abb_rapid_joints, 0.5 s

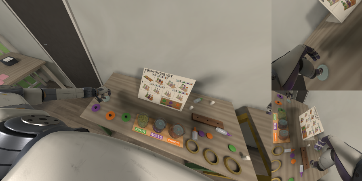R joints 62 94 -54 100 119 -71 -46, 440 -460 427, 0 0 -100, 64 77 0, 44, tips 15 17 124, 24 76 125, 6 77 125, -10 40 66, -21 39 60. L joints 26 77 -70 97 20 -13 52, 464 430 88, 12 4 -99, -96 28 -10, 32, tips 16 -23 125, 24 -70 126, 6 -70 125, -10 -40 66, -21 -39 59. Torso joints 914. Base. Head 20 52. Camera 120 26 768, 57 21 -79, 35 -94 0
T_ROB_R: MoveAbsJ [62.4,94.2,-54.4,99.9,119.3,-71.0,-46.3], vmax, fine, tool0;
T_ROB_R: g_MoveTo 44.4;
T_ROB_R: Set_thumb [15.0,17.1,124.2];
T_ROB_R: Set_index [23.6,76.4,125.3];
T_ROB_R: Set_middle [6.0,76.7,125.3];
T_ROB_R: Set_ring [-9.6,39.9,66.4];
T_ROB_R: Set_little [-21.3,38.8,59.5];
T_ROB_L: MoveAbsJ [26.4,76.8,-69.8,96.9,20.2,-12.6,52.0], vmax, fine, tool0;
T_ROB_L: g_MoveTo 31.8;
T_ROB_L: Set_thumb [15.5,-23.3,124.8];
T_ROB_L: Set_index [23.9,-69.8,125.5];
T_ROB_L: Set_middle [6.5,-70.4,125.2];
T_ROB_L: Set_ring [-9.9,-40.0,66.1];
T_ROB_L: Set_little [-21.1,-39.1,59.4];
Set_torso [913.8];
Set_base [0.0,0.0,0.0];
Set_head [20.3,52.3];

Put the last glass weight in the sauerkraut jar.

T_ROB_R: g_MoveTo 44.6;
T_ROB_R: Set_thumb [15.2,17.0,124.2];
T_ROB_R: Set_index [23.6,76.5,125.3];
T_ROB_R: Set_middle [6.0,76.7,125.4];
T_ROB_R: Set_ring [-9.6,39.9,66.5];
T_ROB_R: Set_little [-21.1,38.8,59.6];
T_ROB_L: MoveAbsJ [24.7,75.3,-68.4,90.1,19.9,-9.0,53.0], vmax, fine, tool0;
T_ROB_L: g_MoveTo 31.6;
T_ROB_L: Set_thumb [15.4,-23.5,124.8];
T_ROB_L: Set_index [23.9,-69.0,125.5];
T_ROB_L: Set_middle [6.5,-70.2,125.1];
T_ROB_L: Set_ring [-9.9,-40.0,66.2];
T_ROB_L: Set_little [-20.8,-39.1,59.4];
Set_base [0.0,0.1,0.0];
